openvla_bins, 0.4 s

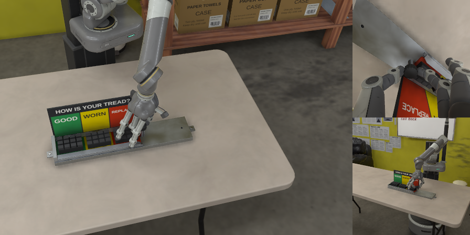R -132 31 1634, -13 63 77, -61 56 -56, 28, tips 0 -28 175, 30 94 177, 0 23 176, -30 101 174. Base. Camera 1301, 5 -68 -73

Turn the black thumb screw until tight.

128 128 128 128 128 128 57 128 109 134 128 128 128 128 154 137 128 128 128 128 128 128
